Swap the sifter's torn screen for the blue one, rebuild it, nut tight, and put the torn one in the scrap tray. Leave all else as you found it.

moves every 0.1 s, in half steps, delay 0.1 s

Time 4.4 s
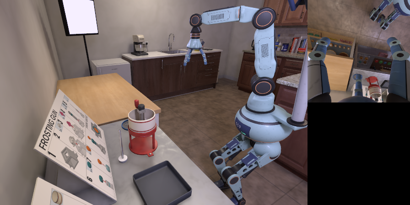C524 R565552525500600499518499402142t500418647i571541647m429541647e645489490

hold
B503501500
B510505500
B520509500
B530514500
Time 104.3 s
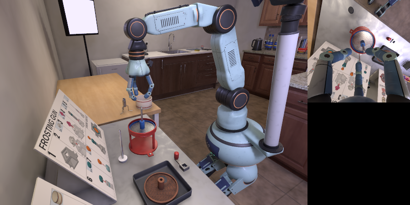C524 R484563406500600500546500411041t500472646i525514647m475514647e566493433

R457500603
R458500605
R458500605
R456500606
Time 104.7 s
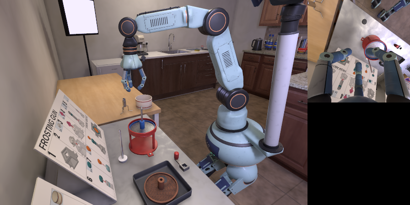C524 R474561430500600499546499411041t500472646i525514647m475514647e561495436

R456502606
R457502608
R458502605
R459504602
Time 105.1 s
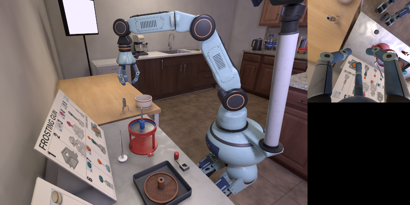C524 R464561453500600499546499411041t500472646i525514647m475514647e552499442

R458512600
R460522595
R464538583
R469552573
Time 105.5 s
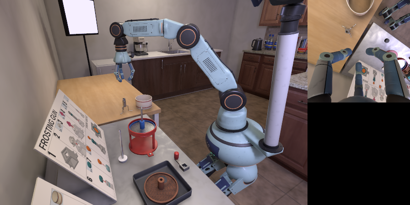C524 R455565474500600499546499411041t500472646i525514647m475514647e541508451

R475566557
R483574543
R489578528
R494576517
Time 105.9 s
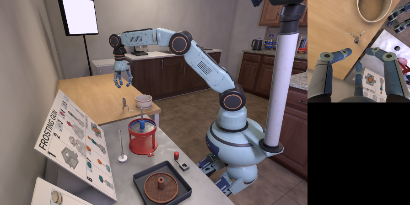C524 R451577485500600500546500411041t500472646i525514647m475514647e533516458

R497566508
R499550503
R500526500500500500500
hold
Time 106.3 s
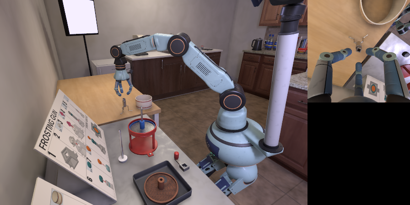C524 R450592487500600500546500411041t500472646i525514647m475514647e532518459

hold
hold
R500514500
R499528498
R499538498
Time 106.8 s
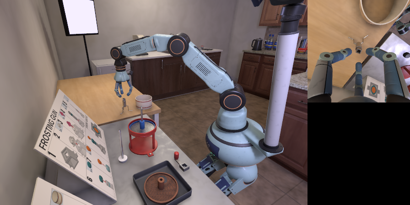C524 R450594487500600500546500411041t500472646i525514647m475514647e531518459

R500544500
R500548500
R500546500
R500536500
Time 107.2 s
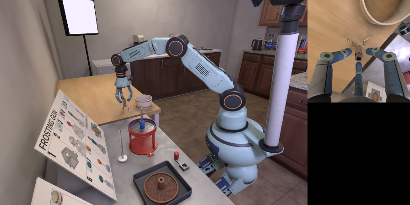C524 R450604487500600500546500411041t500472646i525514647m475514647e530520459

R500526500
R500514500
R500504500
hold
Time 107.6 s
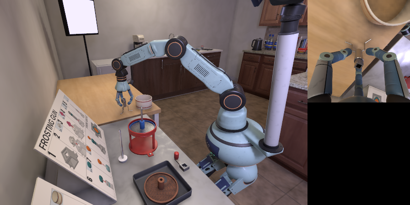C524 R450609487500600500546500411041t500472646i525514647m475514647e529521460

hold
Rt500505500i496498500m504498500
hold
Ri496498500m504498500
Rt500505500i495497500m505497500
hold
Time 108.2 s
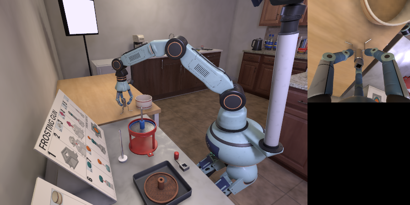C524 R450609487500600500546500411033t500476646i521512647m479512647e529521460

Rt500505500i495497500m505497500
Rt500505500i495497500m505497500
Rt500505500i495497500m505497500
Rt500505500i495497500m505497500
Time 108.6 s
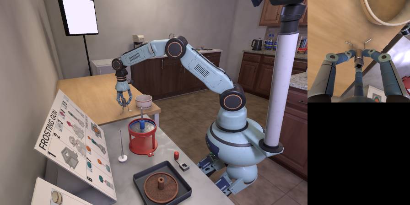C524 R450609487500600500546500411020t500482647i516509647m484509647e529521460

Rt500501499i498499499m501499499
Rt500505497i492495496m507496496
Rt500510495i486492492m513493492
Rt500514493i483490489m517491490
Rt500513494i484490490
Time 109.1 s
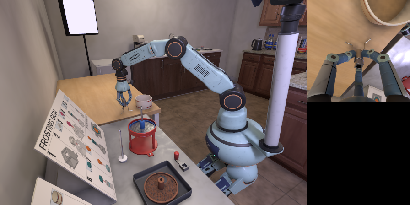C524 R450609487500600500546500411017t500483646i515508647m486508646e529521460

R500490500
R500472500i484491491
R500446500
R502422499
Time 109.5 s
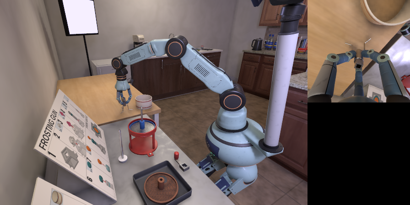C524 R450606487500600500546500411016t500484646i514508646m487508646e529521459

R501406497
R503394492
R507390484
R511390472
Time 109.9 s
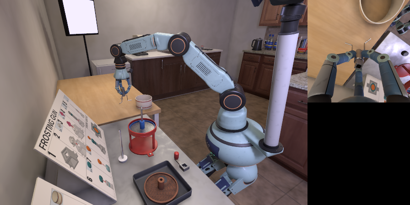C524 R450587486500600500546500411016t500484646i514508646m487508646e532517458

R517398457
R525408443
R531424427
R535438415m515490491
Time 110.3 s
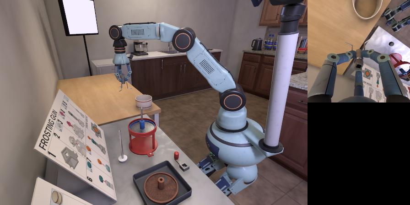C524 R454564478500600500546500411016t500484646i514508646m487508646e537511454

R538454405
R542468400
R543482397
R542490395
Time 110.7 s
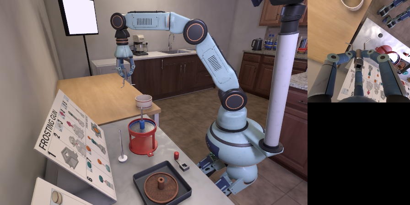C524 R461555461500600500546500411016t500484646i514508646m486507646e548502445

R542496395
R543500397
R544500394
R544500394
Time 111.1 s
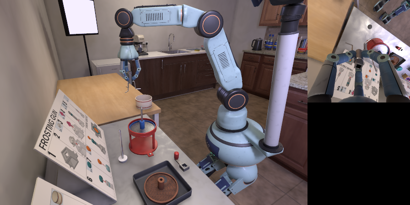C524 R472553435500600500546500411016t500484646i514508646m486507646e559496438

R543500397
R541500398498500501500
R539514407
R532536423
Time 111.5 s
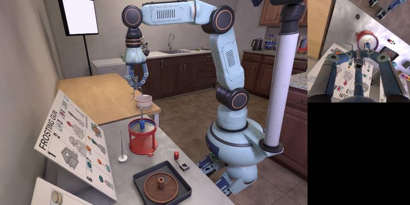C524 R481553412500600501546501411016t500484646i514508646m486507646e566493434

R520550447
R508550476
R502536495
R500518500
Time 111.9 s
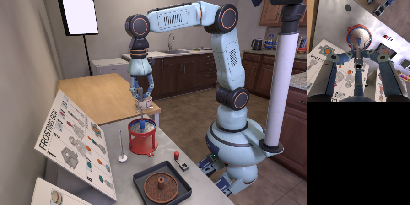C524 R486562401500600500546500411016t500484646i514508646m486507646e567493432

hold
hold
hold
R501500502i485490491m515491492
R501504502
